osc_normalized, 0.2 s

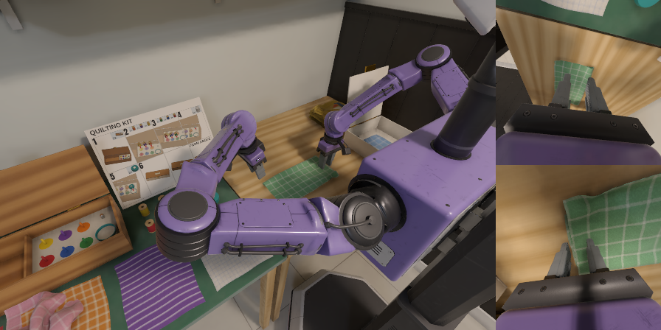R 429 -142 13, 1 3 -100, 1 100 3, 32. L 421 211 159, 2 -31 -95, 100 5 0, 30. Base. Camera -65 541 717, 64 -38 -67, -53 -85 -2

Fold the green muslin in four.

[-0.001, 0.025, 0.000, 0.000, -0.005, -0.001, 0.46, 0.000, 0.000, 0.000, 0.000, 0.000, 0.000, 0.37, 0.000, 0.000, 0.000]
